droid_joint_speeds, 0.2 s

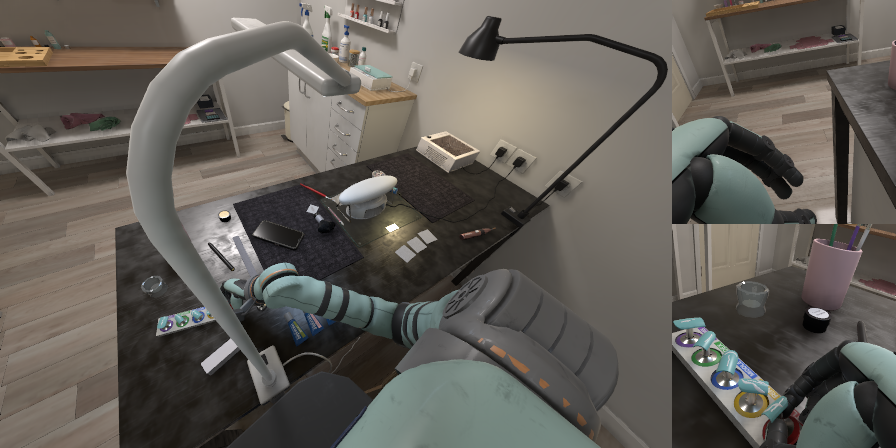R joints 17 20 -31 115 37 -72 73, 435 -28 13, -2 55 -83, 100 4 0, 0, tips 14 29 90, 16 45 92, 5 36 58. L joints 5 23 26 127 86 -103 57, 418 312 117, 10 -56 -82, -99 -17 0, 17, tips 13 -24 104, 20 -54 105, 6 -54 106. Torso joints 208. Base. Head -40 41. Camera 143 -54 578, 46 -49 -74, -64 -76 11

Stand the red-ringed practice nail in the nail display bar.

[-0.15, 0.14, 0.08, -0.13, 0.22, 0.81, -0.30, 1.00, 0.000, 0.000, 0.000, 0.000, 0.000, 0.000, 0.000, 0.000, 0.000, 0.00, 0.00, 0.00, 0.00, 0.00, 0.00, 0.00, 0.78, 0.000, 0.000, 0.000, 0.000, 0.000, 0.000, 0.000, 0.000, 0.000, 0.000, 0.000, 0.000, 0.00, 0.00, 0.00]
